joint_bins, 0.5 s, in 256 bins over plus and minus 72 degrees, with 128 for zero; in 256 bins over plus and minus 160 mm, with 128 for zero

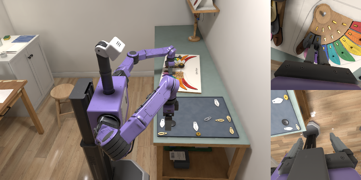R joints 152 51 65 112 -3 -125 100, 376 -196 1152, 0 0 -100, 0 -100 0, 94. L joints 113 83 62 64 62 105 -43, 435 672 890, 0 0 -100, 18 -98 0, 16. Torso joints 690. Base. Camera 331 -945 1893, -11 80 -59, 99 9 -6

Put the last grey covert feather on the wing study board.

128 128 128 128 128 128 128 255 135 125 131 151 122 139 155 42 128 128 128 128
